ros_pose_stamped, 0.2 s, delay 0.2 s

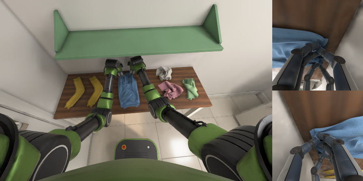R 721 49 830, 7 21 -98, -100 -4 -8, 0, tips 0 -4 145, 12 6 148, -12 3 147. L 700 126 829, 11 -20 -97, 99 13 8, 0, tips 0 5 145, 12 -5 147, -12 1 145. Base. Camera 103 1 1531, 52 0 -85, 0 -100 0
right_pose: {position: {x: 0.7214, y: 0.0490, z: 0.8300}, orientation: {x: -0.719, y: 0.686, z: 0.046, w: 0.101}}
right_gripper: {position: 0.0000}
right_thumb: {thumb_x: 0.0000, thumb_y: -0.0038, thumb_z: 0.1449}
right_index: {index_x: 0.0115, index_y: 0.0056, index_z: 0.1481}
right_middle: {middle_x: -0.0115, middle_y: 0.0028, middle_z: 0.1469}
left_pose: {position: {x: 0.6998, y: 0.1257, z: 0.8290}, orientation: {x: 0.660, y: 0.743, z: -0.040, w: 0.106}}
left_gripper: {position: 0.0000}
left_thumb: {thumb_x: 0.0000, thumb_y: 0.0046, thumb_z: 0.1453}
left_index: {index_x: 0.0115, index_y: -0.0049, index_z: 0.1474}
left_middle: {middle_x: -0.0115, middle_y: 0.0009, middle_z: 0.1451}
base: {forward: 0.0000, left: 0.0000, turn_left: 0.000}

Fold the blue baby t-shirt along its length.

right_pose: {position: {x: 0.7211, y: 0.0383, z: 0.8342}, orientation: {x: -0.719, y: 0.687, z: 0.042, w: 0.096}}
right_thumb: {thumb_x: 0.0000, thumb_y: 0.0190, thumb_z: 0.1310}
right_index: {index_x: 0.0115, index_y: -0.0158, index_z: 0.1363}
right_middle: {middle_x: -0.0115, middle_y: -0.0164, middle_z: 0.1367}
left_pose: {position: {x: 0.6981, y: 0.1354, z: 0.8335}, orientation: {x: 0.661, y: 0.743, z: -0.035, w: 0.101}}
left_gripper: {position: 0.0002}
left_thumb: {thumb_x: 0.0000, thumb_y: -0.0193, thumb_z: 0.1305}
left_index: {index_x: 0.0115, index_y: 0.0166, index_z: 0.1359}
left_middle: {middle_x: -0.0115, middle_y: 0.0159, middle_z: 0.1364}
